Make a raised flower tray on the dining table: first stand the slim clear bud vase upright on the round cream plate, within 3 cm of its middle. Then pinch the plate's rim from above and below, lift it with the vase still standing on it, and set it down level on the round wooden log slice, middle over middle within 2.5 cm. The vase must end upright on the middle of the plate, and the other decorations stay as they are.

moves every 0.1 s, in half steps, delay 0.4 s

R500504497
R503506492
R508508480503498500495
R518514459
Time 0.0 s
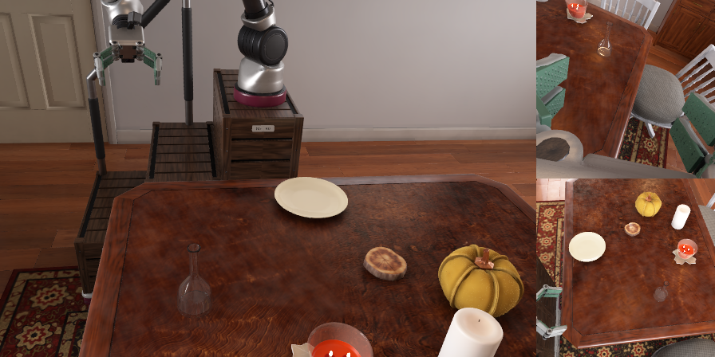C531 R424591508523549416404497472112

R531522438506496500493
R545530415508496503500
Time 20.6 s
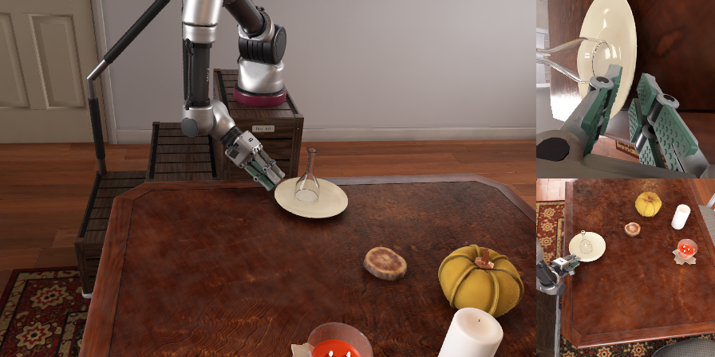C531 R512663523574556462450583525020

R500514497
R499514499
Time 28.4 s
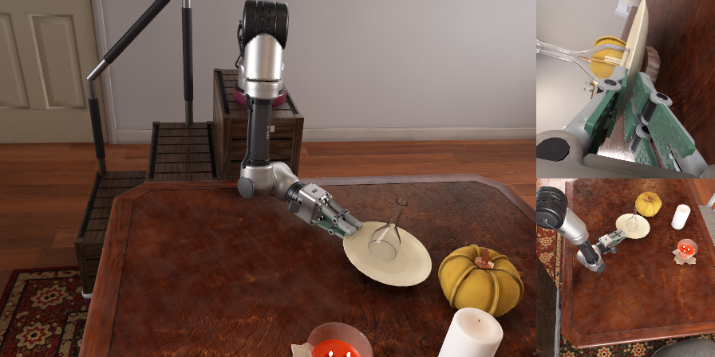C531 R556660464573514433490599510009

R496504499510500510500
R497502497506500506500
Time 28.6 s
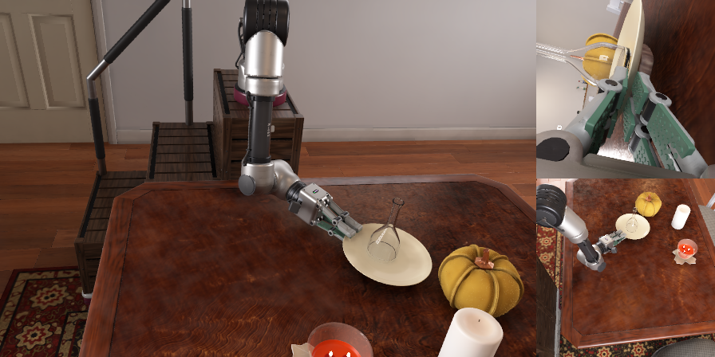C531 R556661464573519434486598513008

hold
hold
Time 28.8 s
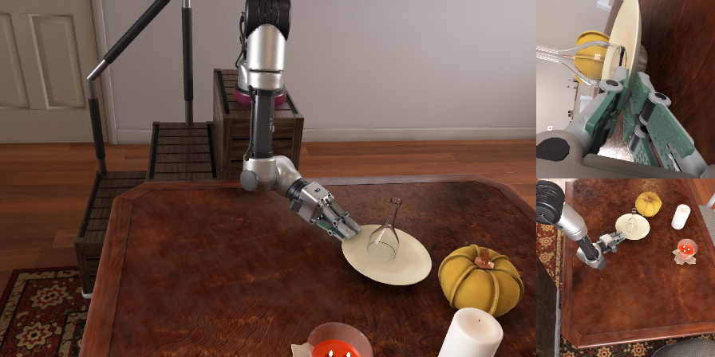C531 R556662465571527435480596518007

R500504497
R500510497500500500517
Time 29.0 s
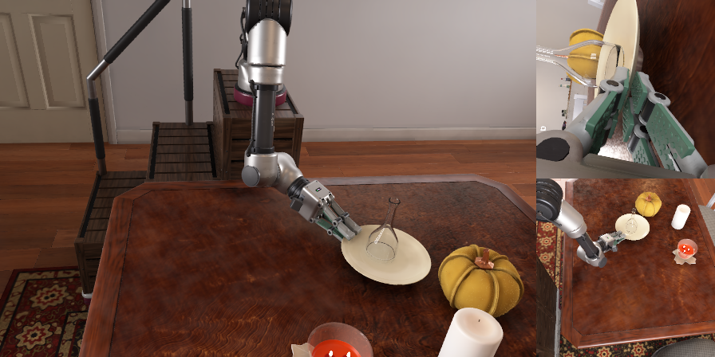C531 R556662465570531436477595521006

hold
hold
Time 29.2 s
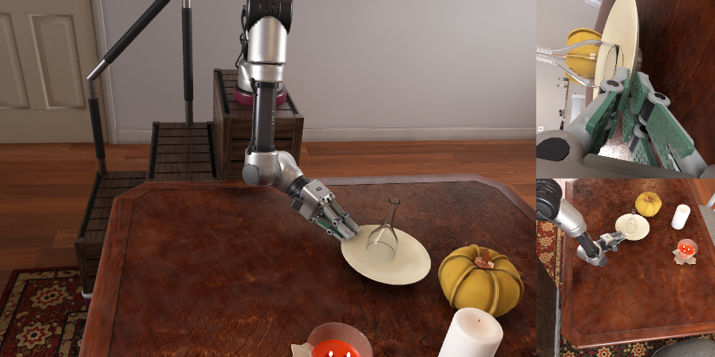C531 R556662465570531436477595521006

hold
hold
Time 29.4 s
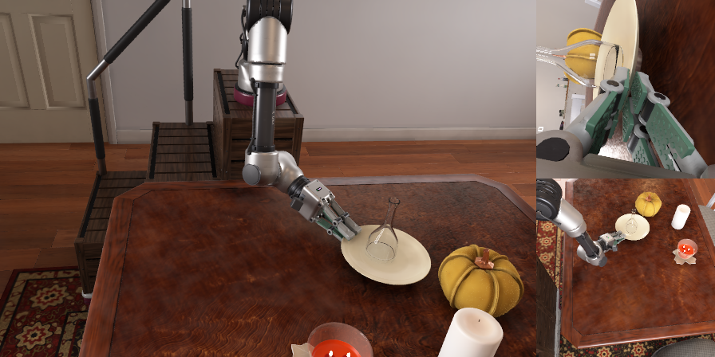C531 R556663465570531436477595521006

hold
hold
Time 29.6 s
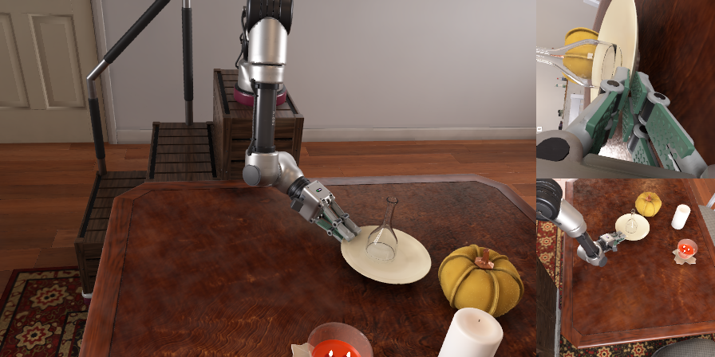C531 R556663465570532436477595521006

R497506497
R497508497
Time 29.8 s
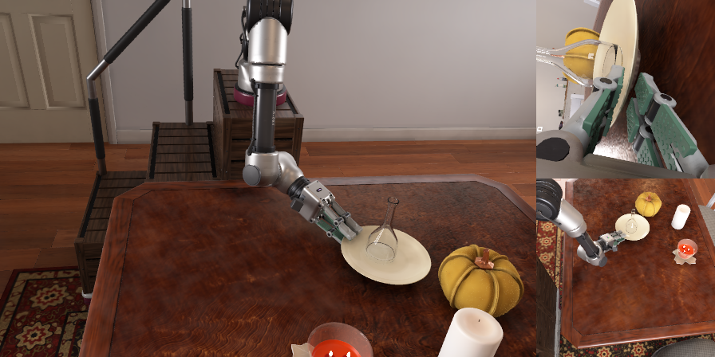C531 R556663465570531436477595521023

R492504503
R484498510500500500503
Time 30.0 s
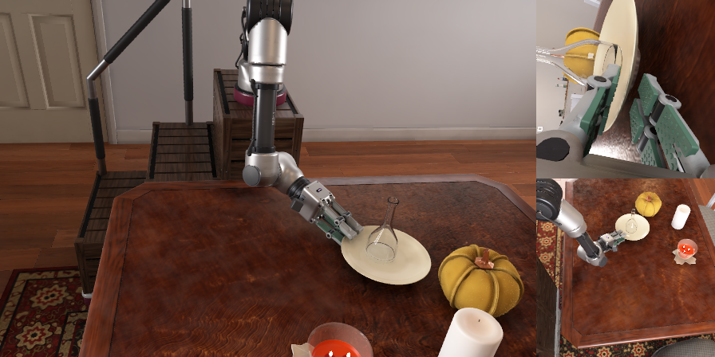C531 R556663465570531436477595521023

R472488523501500501500
R462478530504500504509
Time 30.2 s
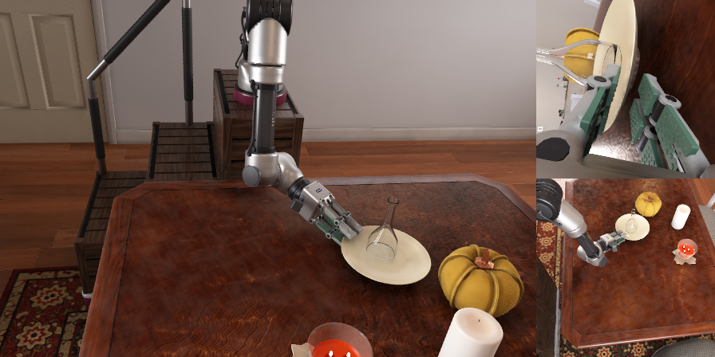C531 R556664465570531436477595521023

R459464533510500510500
R462454530514500514514
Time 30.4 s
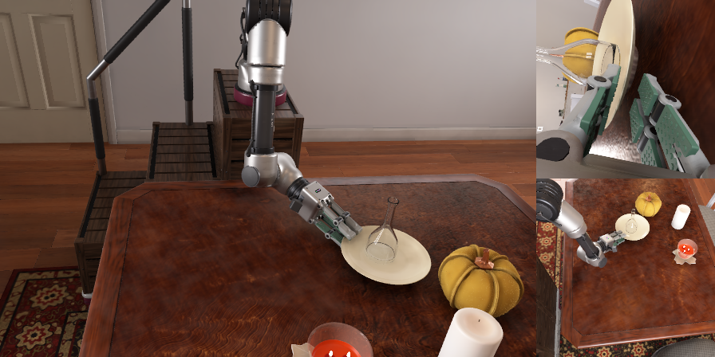C531 R555664465570531436477595521023

R468450524517500520500
R473450518518498521508
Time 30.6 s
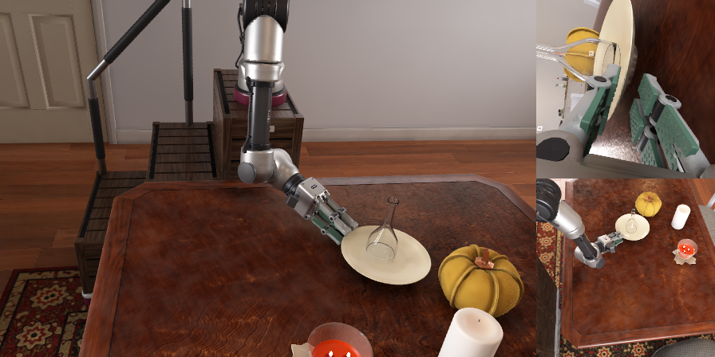C531 R551661469570533436476594522026

R479450516520498523500
R480454517521500521503
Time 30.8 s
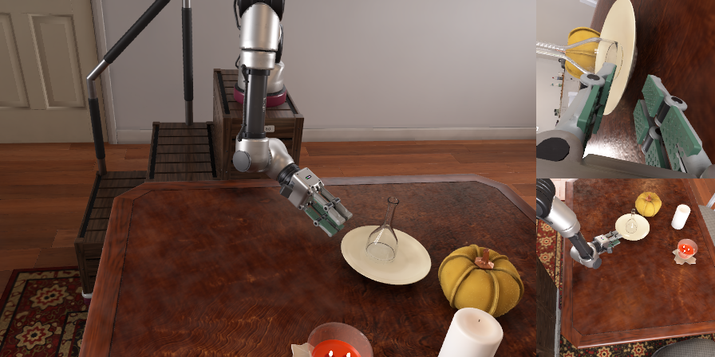C531 R547656473568539438472592526039

R484464513517500517500
R487476507510500513500
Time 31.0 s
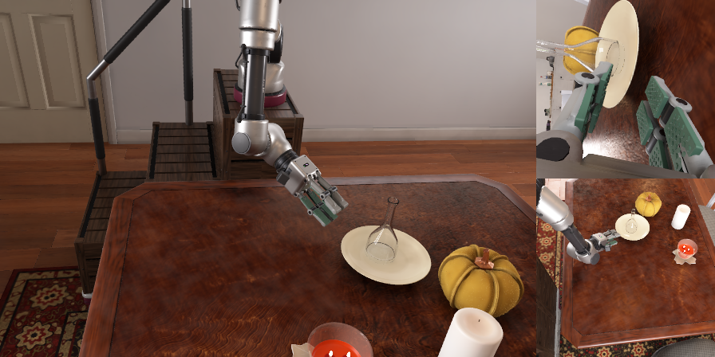C531 R544651475565547440465588532047

R493490499
R497498497503500503500
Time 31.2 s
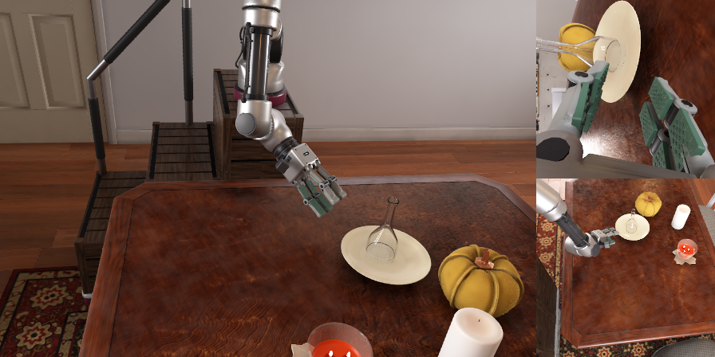C531 R543647477563553443460585536049

hold
hold
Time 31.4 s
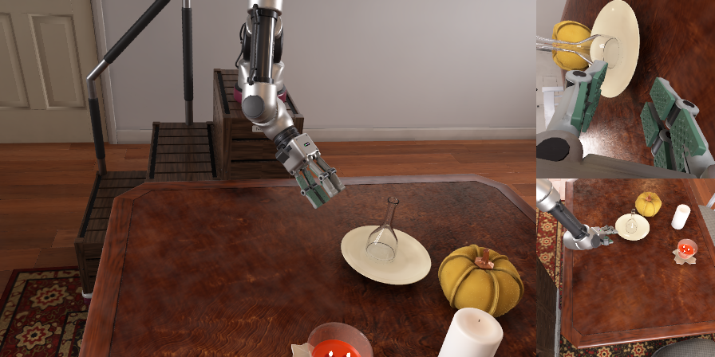C531 R541643478559560446456580541050

hold
hold
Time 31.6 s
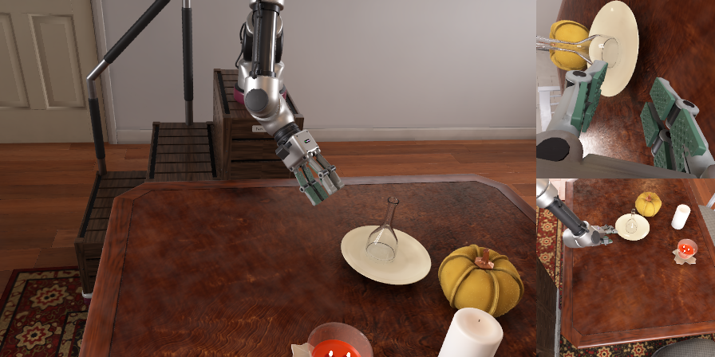C531 R541642478558561446455579541050

hold
hold
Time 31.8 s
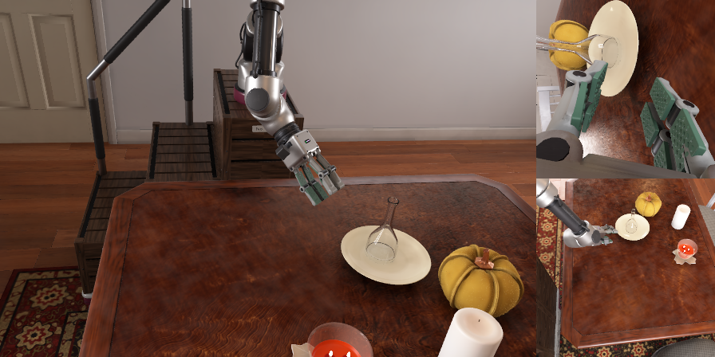C531 R541642478558561447455579541050

hold
hold
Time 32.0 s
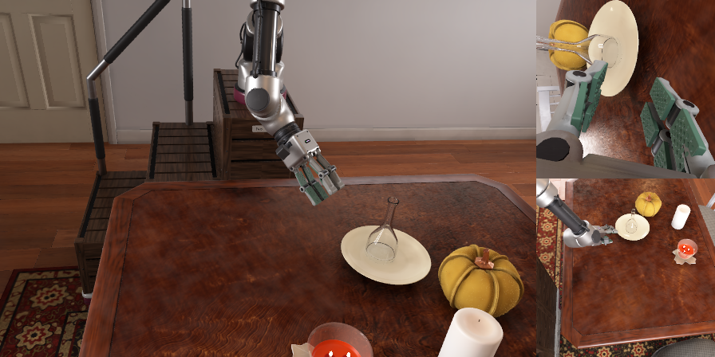C531 R541642478558561447455579541050

hold
hold
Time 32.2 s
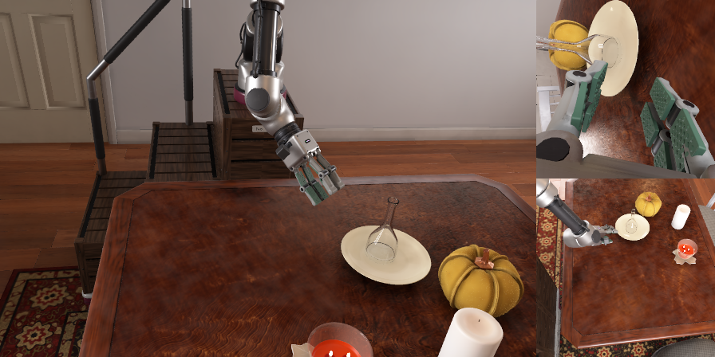C531 R541642478558561447455579541050

hold
hold
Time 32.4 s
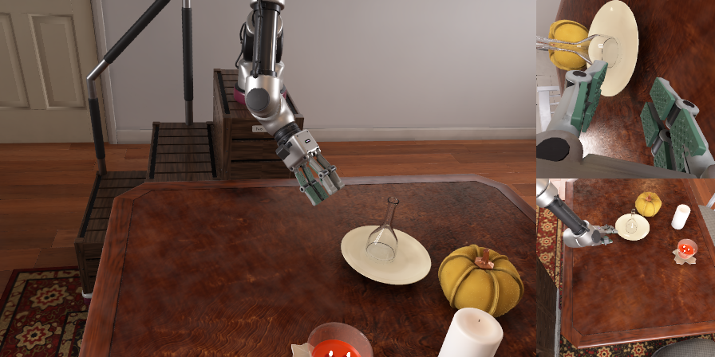C531 R541642478558561447455579541050

hold
hold
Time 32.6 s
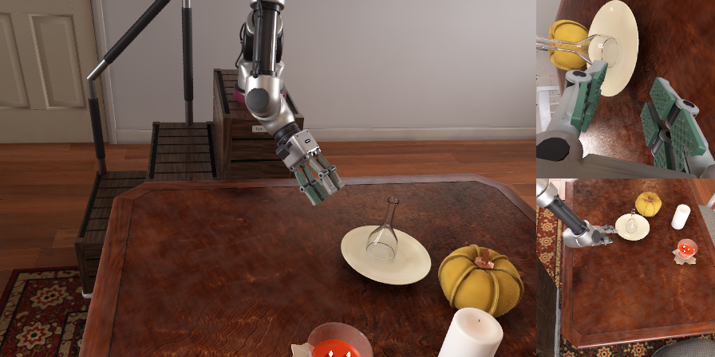C531 R541642478558561447455579541050

hold
hold
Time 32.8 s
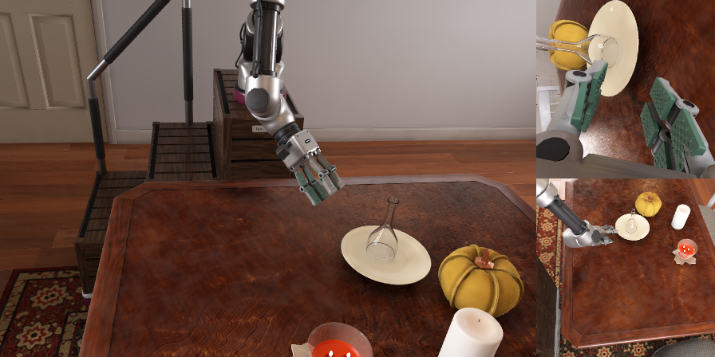C531 R541642478558561447455579541050

hold
hold
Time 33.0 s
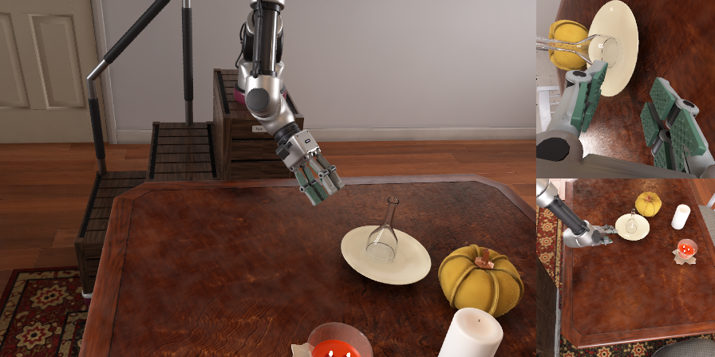C531 R541642478558561447455579541050

done
